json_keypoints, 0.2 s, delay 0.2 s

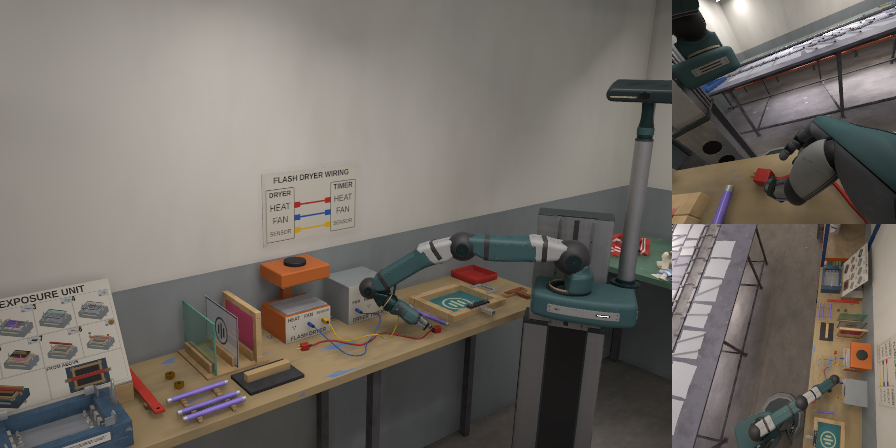R 83 -451 48, -66 52 -53, 70 69 -20, 20, tips 15 23 124, 15 71 125, 6 43 74. Base. Camera 2065 -20 936, -90 -35 -26, -37 93 1
{"arm": {"points": [162.8, -513.8, 112.3, 69.2, -464.7, 52.0, 96.9, -437.5, 44.3], "thumb": [14.9, 22.5, 124.0], "index": [15.0, 70.7, 125.1], "middle": [6.4, 43.5, 74.5]}, "base": [0.0, 0.0, 0.000]}

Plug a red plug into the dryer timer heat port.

{"arm": {"points": [159.0, -512.0, 107.2, 65.7, -461.7, 47.5, 93.8, -434.6, 39.8], "thumb": [15.1, 23.1, 124.0], "index": [14.9, 70.8, 125.0], "middle": [5.5, 43.5, 74.1]}}
